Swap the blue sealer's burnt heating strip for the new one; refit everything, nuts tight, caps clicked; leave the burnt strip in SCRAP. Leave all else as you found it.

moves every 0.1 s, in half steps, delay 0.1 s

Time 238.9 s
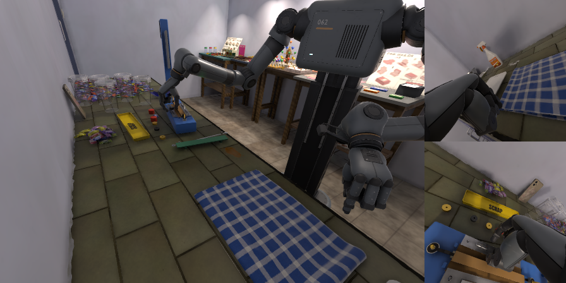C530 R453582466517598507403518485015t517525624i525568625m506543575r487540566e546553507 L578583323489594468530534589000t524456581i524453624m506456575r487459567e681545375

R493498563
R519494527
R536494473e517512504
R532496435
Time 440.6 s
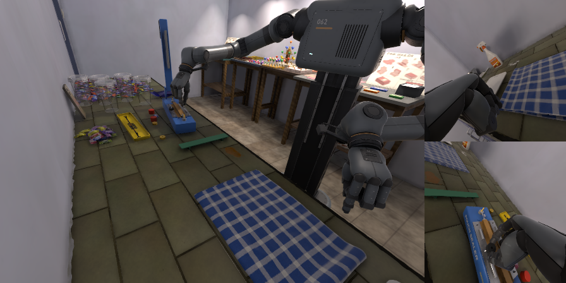C530 R467578474501600502452502412008t516529623i525561624m506545564r486543556e544522553 L578582324489594468530534589000t524456581i524453624m506456575r487459567e681545375

hold
R502506499
R502510499502500499500
R502512499
R500510500
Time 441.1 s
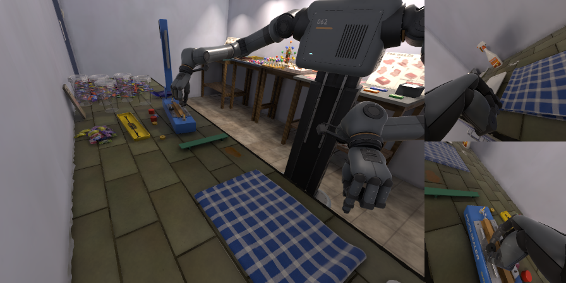C530 R467579474501600503452503412007t516529623i525561624m506545564r486543556e544522552 L578582324489594468530534589000t524456581i524453624m506456575r487459567e681545375

hold
R500502500
Rt504513497
hold
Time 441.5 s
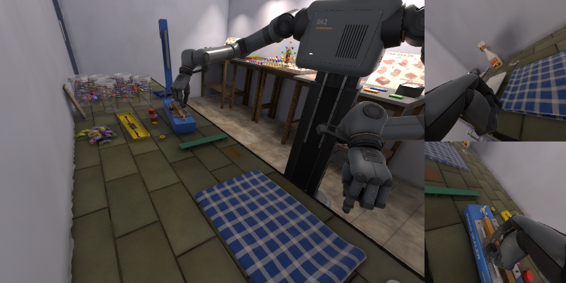C530 R467580474502600503452503412007t516529623i525561624m506545564r486543556e543523552 L578582324489594468530534589000t524456581i524453624m506456575r487459567e681545375

hold
R500506500
R500512500t502509497i499491497
Rt501503499i500497499
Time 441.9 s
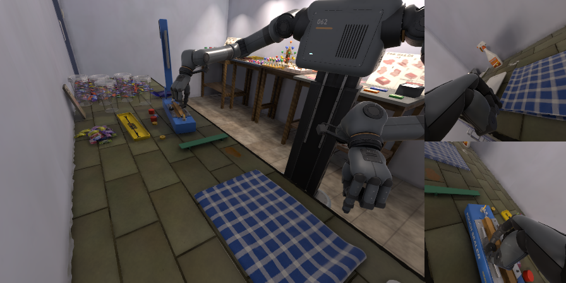C530 R467581474502600503452503412008t517529623i525561624m506545564r486543556e544523552 L578582324489594468530534589000t524456581i524453624m506456575r487459567e681545375

R500504500t500499500i500501500
Rt500499500i500501500
Rt500498500i500502500
Rt500498500i500502500
Rt500497500i500504500
Rm500500501r500500501
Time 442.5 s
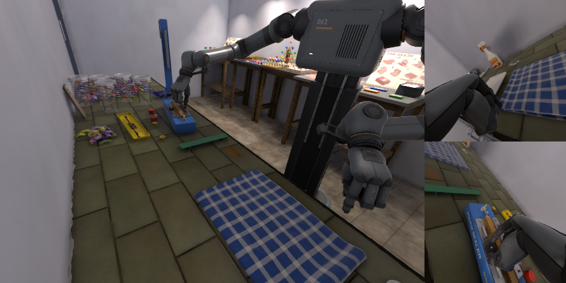C530 R467582474502600503452503412012t517526623i525564624m506545564r486543556e544523552 L578582324489594468530534589000t524456581i524453624m506456575r487459567e681545375

Rm500499505r500499505
Ri500502500m500498507r500497506
Rm500499507r500498507
R500498500m500500506r500499505
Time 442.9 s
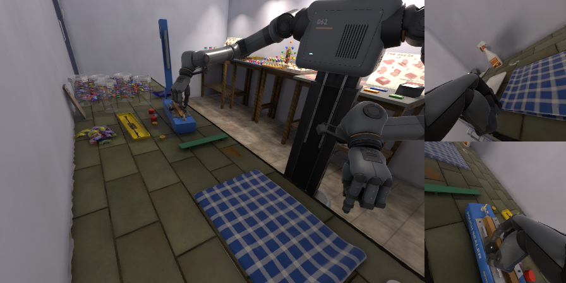C530 R467582474502600503452503412015t517524623i525568625m506543569r487540561e544523552 L578582324489594468530534589000t524456581i524453624m506456575r487459567e681545375

R500488500r500500504
R501480502498506501500t500501500m500500503
R503484501495524504500t501505499i500497499m500500501
R503494503492544507500t500501500i500499500m500500501r500500501
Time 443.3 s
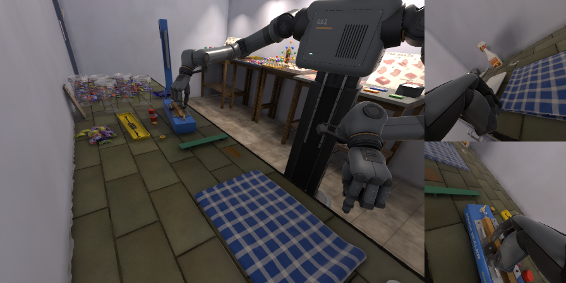C530 R467580474501600503451503413015t517524623i525568625m506544574r487540566e544523552 L578582324489594468530534589000t524456581i524453624m506456575r487459567e681545375

R506500504491560510500t501505499i500496499m500500499r500501500
R505500502489572511500t500510498i499491498m500500497r500500497
R505502502487576512500t501515496i499486496
R505504502487574512500t499495501i500504501m500500501r500500501
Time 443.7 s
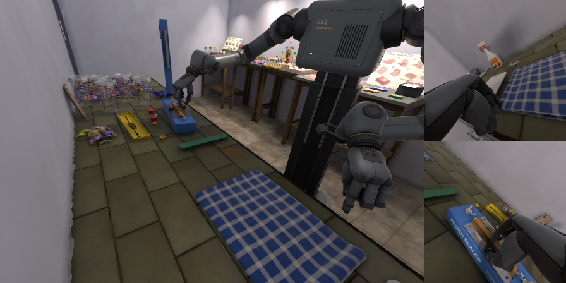C530 R468579474493600496416492446003t517533622i525561623m506544573r487540565e557536552 L578582324489594468530534589000t524456581i524453624m506456575r487459567e681545375

R504502500491560510500i501509503m500500503
R502502499495542509500t500488503
R502508499498522505500t500495501r500500501
R500514500i500501500
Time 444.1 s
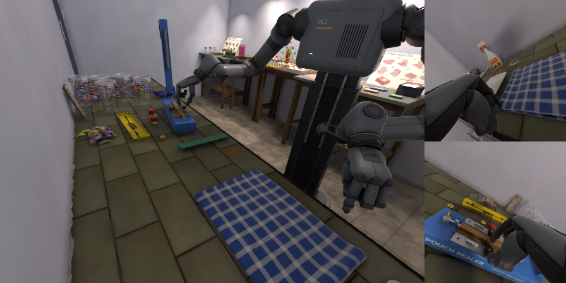C530 R468579475485599493403484481012t517526623i525566625m506543575r487540566e564546545 L578582324489594468530534589000t524456581i524453624m506456575r487459567e681545375

R500510500
hold
hold
R500500500
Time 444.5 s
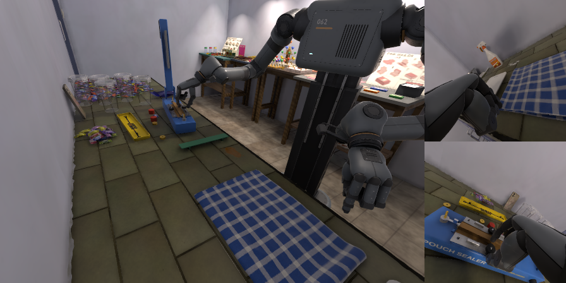C530 R468581475484598494403483484014t517525624i525567625m506544575r487540567e565548544 L578582324489594468530534589000t524456581i524453624m506456575r487459567e681545375

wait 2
R516502485
R528504478499500498500
R510504515
R481500555
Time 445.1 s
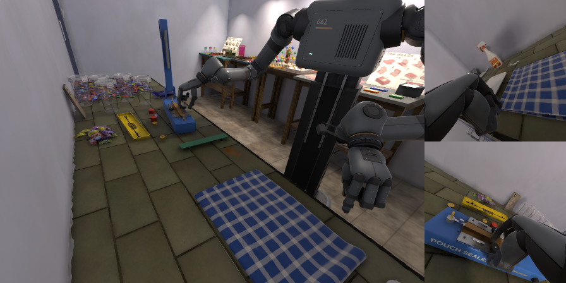C530 R472582472485599493403484484014t517525624i525567625m506544575r487540567e567548544 L578582324489594468530534589000t524456581i524453624m506456575r487459567e681545375

R463498547
R462496509
R487496458
R519498428
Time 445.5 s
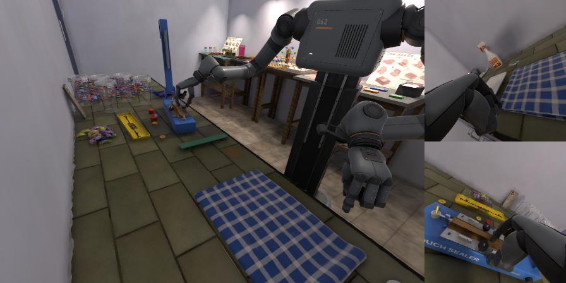C530 R465581478485599493403484484014t517525624i525566625m506544575r487540567e563547543 L578582324489594468531534589000t524456581i524453624m506456575r487459567e681545375

R538502450
R536504494t504504500e523502510
R511506545e524484533
R481504572e515476537
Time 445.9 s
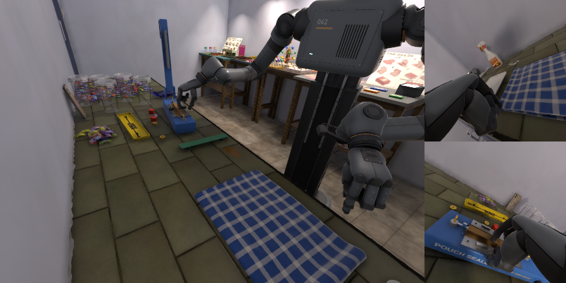C530 R471582470484599494403483484015t516524624i525568625m506544575r487540567e565549542 L578583323489594468530534589000t524456581i524453624m506456575r487459567e681545375

R461498548e492482518
R463494504e474496493
R489494455e472512472
R519498430e486520465
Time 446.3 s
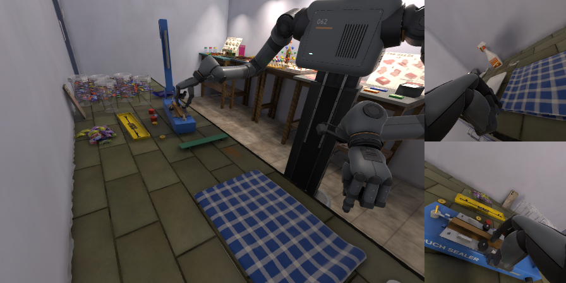C530 R465581479485599493403484484013t517525624i525565624m506544575r487540567e564546545 L578582324489594468530534589000t524456581i524453624m506456575r487459567e681545375

R538502450e508516482
R538506491e526506505
R513508542e529490529
R481504572e517478536
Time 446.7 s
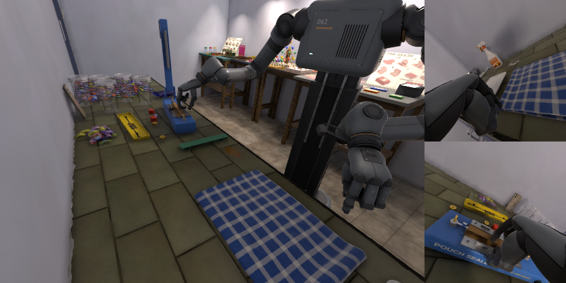C530 R471582470484599493403483484015t517525624i525568625m506544575r487540567e565549542 L578583323489594468530534589000t524456581i524453624m506456575r487459567e681545375

R461496548e490482519
R464494506
R490494454
R519498428
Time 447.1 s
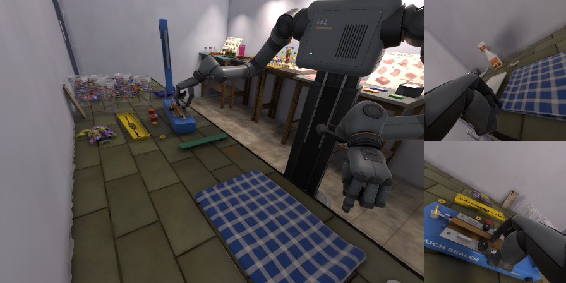C530 R465581478485599493403484484014t517525624i525566625m506544575r487540567e563547544 L578582324489594468530534589000t524456581i524453624m506456575r487459567e681545375

R536502451
R536506492
R511508545
R481506572
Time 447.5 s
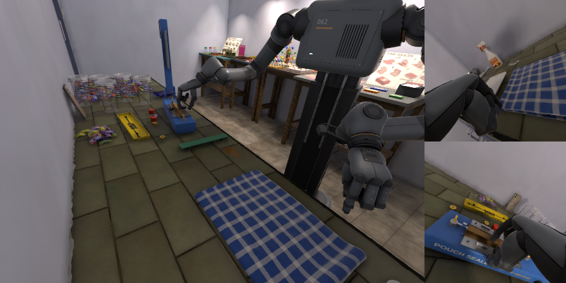C530 R471582470484599493403483484015t517525624i525568625m506544575r487540567e565549542 L578583323489594468530534589000t524456581i524453624m506456575r487459567e681545375

R463496547e489480522
R463492504e471492497
R489494455e473510474
R519498428e486520465
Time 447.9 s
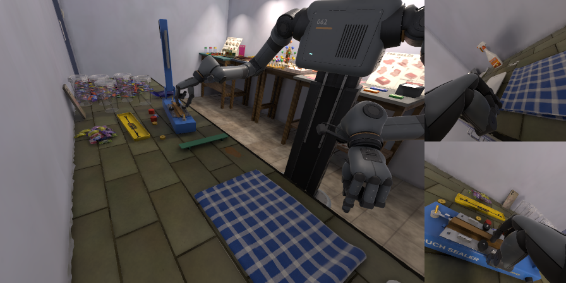C530 R465581479485599493403484484013t517525624i525564624m506544575r487540567e564546546 L578582324489594468530534589000t524456581i524453624m506456575r487459567e681545375

R538502450e509516484
R540506486e525508503
R526508507e523502510
Re510500504
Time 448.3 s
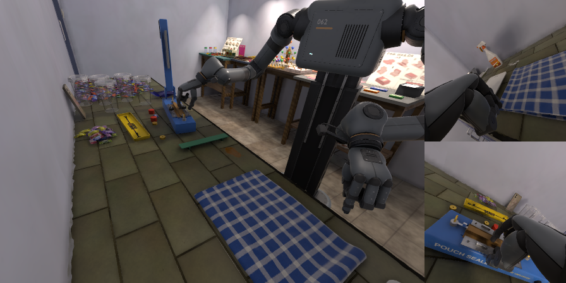C530 R471582470484599494403483484015t517525624i525568625m506544575r487540567e565548542 L578583323489594468530534589000t524456581i524453624m506456575r487459567e681545375

hold
hold
R484498536
R472498569
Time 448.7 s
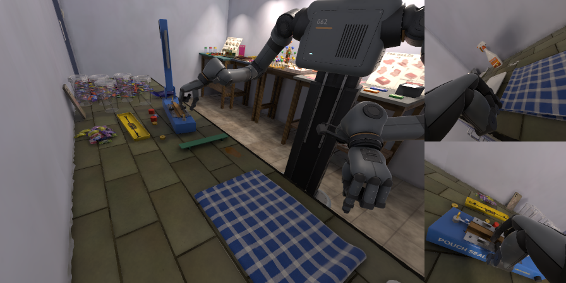C530 R472583470485599493403484484014t517525624i525568625m506544575r487540567e566548543 L578582324489594468530534589000t524456581i524453624m506456575r487459567e681545375

R464496549
R464494506
R489494455
R519498428e483518468
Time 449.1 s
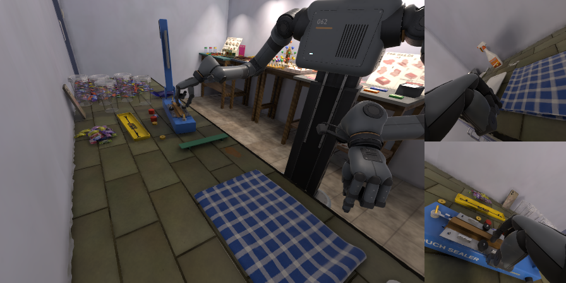C530 R466582479485599493403484484013t517525624i525564624m506544575r487540567e564546546 L578582324489594468530534589000t524456581i524453624m506456575r487459567e681545375

R538502450e505514485
R536506492e525504507
R511508543e528490528
R485506571e519480536
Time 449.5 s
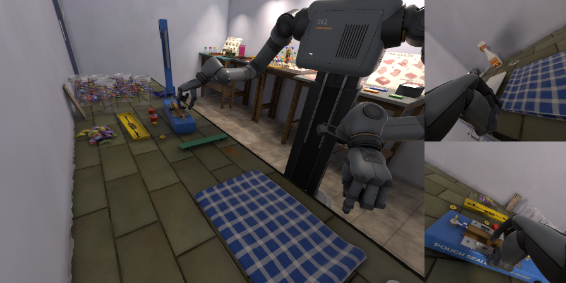C530 R471582470484599493403483484015t517525624i525568625m506544575r487540567e564548543 L578583323489594468530534589000t524456581i524453624m506456575r487459567e681545375

R481498533e498488516
R490494485e483502490
R496492469e484506483
Re494502491
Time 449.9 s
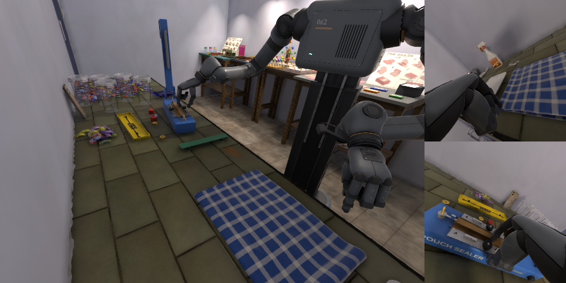C530 R468582476485599493403484484015t517525624i525568625m506544575r487540567e565546546 L578582324489594468530534589000t524456581i524453624m506456575r487459567e681545375

hold
hold
hold
hold
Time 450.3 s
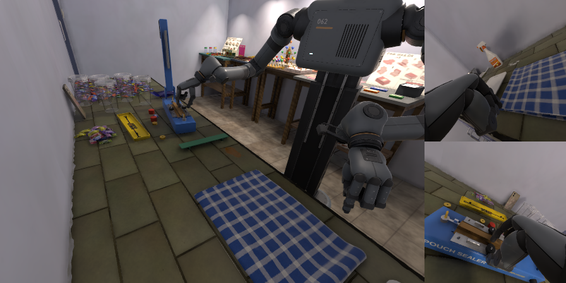C530 R468581475485599493403484484014t517525624i525567625m506544575r487540567e564546545 L578582324489594468530534589000t524456581i524453624m506456575r487459567e681545375

hold
hold
R517504484
R528506478501502502500
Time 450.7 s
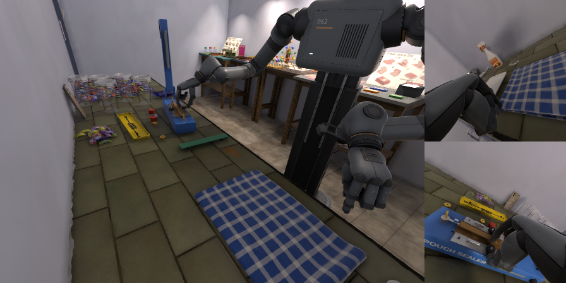C530 R468581475485599493403484484014t517525624i525567625m506544575r487540567e564546545 L578582324489594468530534589000t524456581i524453624m506456575r487459567e681545375

R509504516
R481500555
R463498547
R464496508
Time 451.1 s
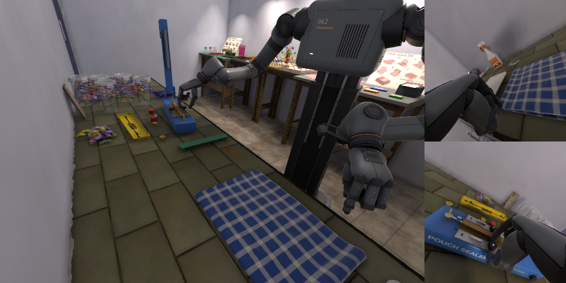C530 R470582477484598494403483484016t517525624i526570625m506544575r487540567e567546546 L579583323489594468530534589000t524456581i524453624m506456575r487459567e681545375

R489494457e470506478
R519498428
R536502451
R536506492
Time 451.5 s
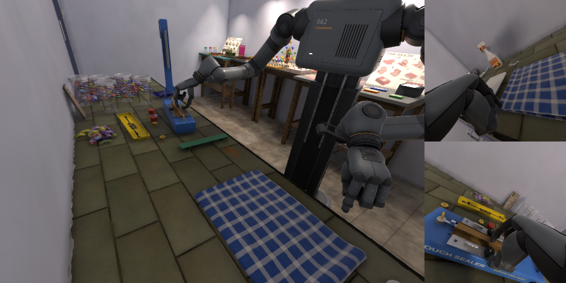C530 R468581470484598494403483484016t515523624i525567625m506544575r487540567e563548542 L578582324489594468531534589000t524456581i524453624m506456575r487459567e681545375

R509506544
R480504573
R464496549
R465494505
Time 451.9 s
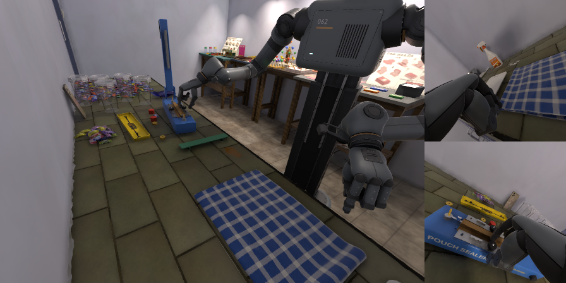C530 R468582479484598494403483485015t517525624i525569625m506544575r487540567e566545547 L578582324489594468530534589000t524456581i524453624m506456575r487459567e681545375

R489494455
R519498428e481518469
R536502451
R536506492
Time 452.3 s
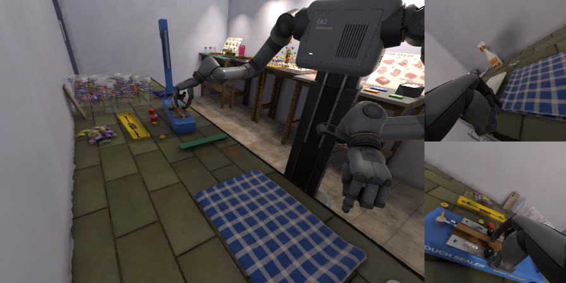C530 R467581472484599494403483485018t513521624i525567625m506544575r487540567e562547543 L578582324489594468531534589000t524456581i524453624m506456575r487459567e681545375

R511506545
R481506572
R463498547
R464494506
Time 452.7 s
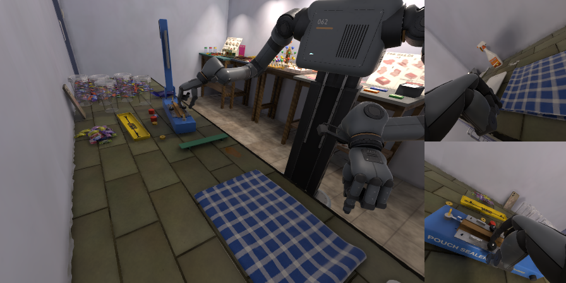C530 R469582477483598494403483484016t517525624i526570625m506544575r487540567e566546546 L579582323489594468530534589000t524456581i524453624m506456575r487459567e682545375

R489492455
R519498428e481516469
R538504450
R536506492
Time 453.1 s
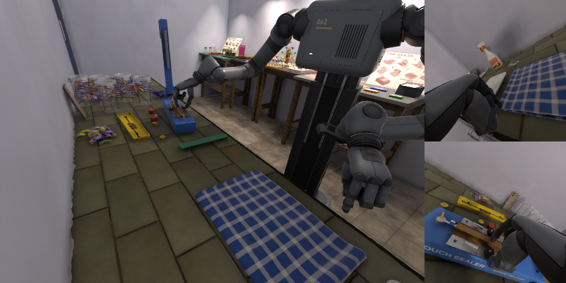C530 R467581472484599494403483485018t513521624i525567625m506544575r487540567e562547543 L578582324489594468531534589000t524456581i524453624m506456575r487459567e681545375

R511506543
R483506571
R464498549
R464494506
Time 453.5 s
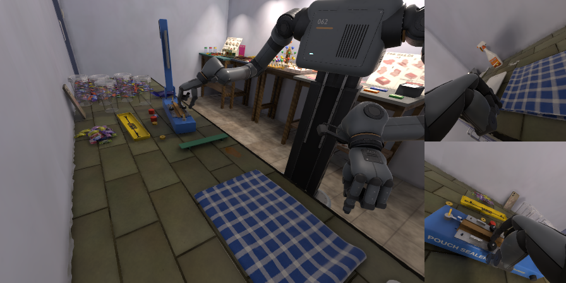C530 R470582477483598494403483484016t517525624i526570625m506544575r487540567e566546547 L579582323489594468530534589000t524456581i524453624m506456575r487459567e682545375

R489492455
R519498428
R536504451
R536508492e522502511
